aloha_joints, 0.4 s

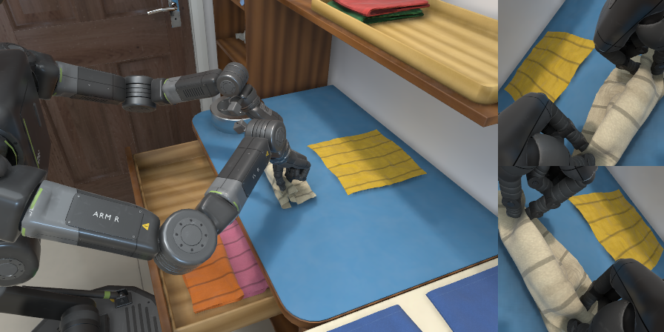R joints 66 17 -58 73 45 -70 20, 620 -53 804, -7 -4 -100, 90 42 -8, 0, tips 15 38 123, 17 53 125, 7 45 63, -10 43 56, -22 42 51. L joints 63 18 -48 76 43 -76 15, 621 85 830, -7 3 -100, -90 42 7, 0, tips 15 -38 125, 17 -51 126, 7 -45 63, -10 -43 56, -22 -42 51. Torso joints 236. Base. Camera 297 -769 1470, 24 76 -61, 95 -32 -3
[1.095, 0.319, -0.836, 1.332, 0.745, -1.326, 0.254, 0.00, 0.015, -0.038, 0.125, 0.017, -0.051, 0.126, 0.007, -0.045, 0.063, -0.010, -0.043, 0.056, -0.022, -0.042, 0.051, 1.151, 0.296, -1.019, 1.270, 0.786, -1.221, 0.357, 0.00, 0.015, 0.038, 0.123, 0.017, 0.053, 0.125, 0.007, 0.045, 0.063, -0.010, 0.043, 0.056, -0.022, 0.042, 0.051, 0.236, 0.000, 0.000, 0.000]

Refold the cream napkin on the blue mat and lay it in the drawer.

[1.073, 0.311, -0.832, 1.289, 0.723, -1.234, 0.228, 0.00, 0.016, -0.047, 0.121, 0.019, -0.041, 0.122, 0.007, -0.044, 0.063, -0.010, -0.043, 0.056, -0.021, -0.041, 0.051, 1.135, 0.292, -1.014, 1.231, 0.763, -1.142, 0.335, 0.00, 0.016, 0.044, 0.122, 0.017, 0.048, 0.122, 0.007, 0.045, 0.063, -0.011, 0.042, 0.056, -0.022, 0.042, 0.051, 0.236, 0.000, 0.000, 0.000]
